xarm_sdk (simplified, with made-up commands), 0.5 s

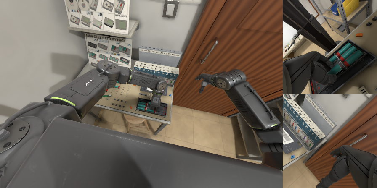R 527 -264 214, 0 0 -100, 99 14 0, 81, tips 13 -10 103, 18 89 104, 3 89 105, -11 90 102, -24 88 86. L 413 -9 56, 24 0 -97, 97 -3 24, 14, tips 13 -25 105, 20 -51 106, 5 -52 105, -8 -36 47, -18 -35 42. Base. Head 12 60. Camera 119 12 696, 49 11 -87, 21 -98 0
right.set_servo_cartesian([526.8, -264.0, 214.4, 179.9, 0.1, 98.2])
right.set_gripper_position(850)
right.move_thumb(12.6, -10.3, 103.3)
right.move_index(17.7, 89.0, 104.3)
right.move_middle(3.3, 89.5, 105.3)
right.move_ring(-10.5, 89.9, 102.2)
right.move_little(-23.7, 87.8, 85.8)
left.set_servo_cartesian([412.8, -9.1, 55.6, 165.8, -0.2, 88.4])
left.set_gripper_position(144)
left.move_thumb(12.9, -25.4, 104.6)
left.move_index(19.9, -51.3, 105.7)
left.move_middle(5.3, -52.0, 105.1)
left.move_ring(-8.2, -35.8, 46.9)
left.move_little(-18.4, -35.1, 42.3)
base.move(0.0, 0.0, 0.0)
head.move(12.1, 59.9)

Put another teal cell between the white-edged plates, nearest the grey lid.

right.set_servo_cartesian([526.8, -263.8, 214.4, 179.9, 0.2, 98.2])
left.set_servo_cartesian([414.2, -6.9, 56.0, 165.8, -0.2, 88.5])
left.set_gripper_position(0)
left.move_thumb(13.9, -37.4, 100.6)
left.move_index(19.2, -44.1, 103.6)
left.move_middle(4.9, -47.1, 103.1)
left.move_ring(-8.3, -35.9, 46.7)
left.move_little(-18.1, -35.1, 42.3)
